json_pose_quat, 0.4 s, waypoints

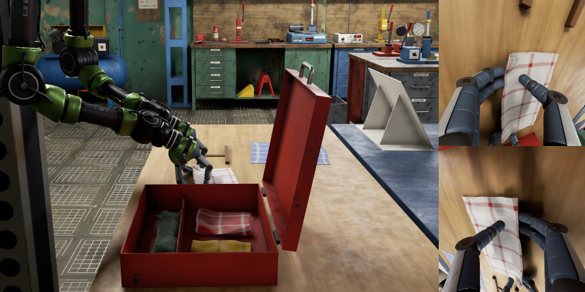R 456 -101 28, 37 4 -93, -92 -10 -37, 23, tips 0 -21 145, 12 19 147, -12 19 146. L 437 89 26, 37 4 -93, 92 10 37, 23, tips 0 20 146, 12 -19 147, -12 -19 147. Base. Camera 519 -1531 545, 0 96 -27, 100 0 0
{"right": {"position": [0.456, -0.101, 0.028], "rotation": [0.141, -0.729, 0.657, -0.127], "gripper": 0.023, "thumb": [0.000, -0.021, 0.145], "index": [0.012, 0.019, 0.147], "middle": [-0.012, 0.019, 0.146]}, "left": {"position": [0.437, 0.089, 0.026], "rotation": [0.128, 0.657, 0.729, 0.142], "gripper": 0.023, "thumb": [0.000, 0.020, 0.146], "index": [0.012, -0.019, 0.147], "middle": [-0.012, -0.019, 0.147]}, "base": [0.000, 0.000, 0.000]}

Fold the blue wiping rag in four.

{"right": {"position": [0.434, -0.103, 0.034], "rotation": [0.126, -0.732, 0.660, -0.113], "middle": [-0.012, 0.020, 0.146]}, "left": {"position": [0.415, 0.086, 0.032], "rotation": [0.114, 0.659, 0.733, 0.125], "index": [0.012, -0.020, 0.146]}}
